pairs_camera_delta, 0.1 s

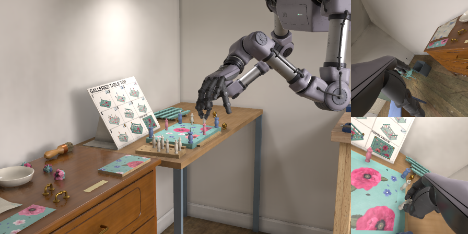R 146 -2 2323, -2 96 28, -68 -22 70, 8, tips 15 35 124, 21 59 125, 5 57 125, -12 43 56, -28 41 51. L 118 -27 1369, -3 99 -13, 77 11 62, 96, tips 15 12 123, 26 -105 124, 5 -106 125, -16 -106 122, -40 -102 103. Base. Camera 604, -1 -97 -23

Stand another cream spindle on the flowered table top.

R: position x=+0 y=+2 z=+0 grip=-8 thumb thumb_x=+1 thumb_y=+10 thumb_z=-3 index index_x=+0 index_y=-4 index_z=-1 middle middle_x=+0 middle_y=-6 middle_z=-2 ring ring_x=+0 ring_y=+0 ring_z=+0 little little_x=+0 little_y=+0 little_z=+0 | base forward=+0 left=+0 turn_left=+0.0
